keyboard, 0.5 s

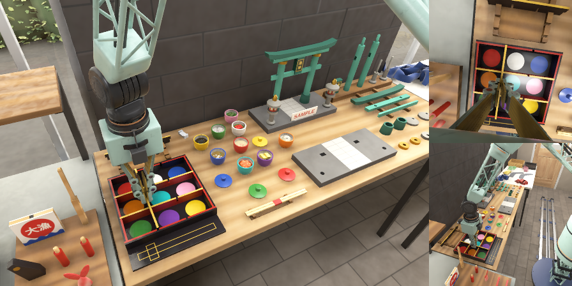R -181 618 496, 0 100 0, 90 0 44, 4. Base. Camera 1468, 1 66 75, 100 -1 0

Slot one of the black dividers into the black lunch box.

> f9 x4
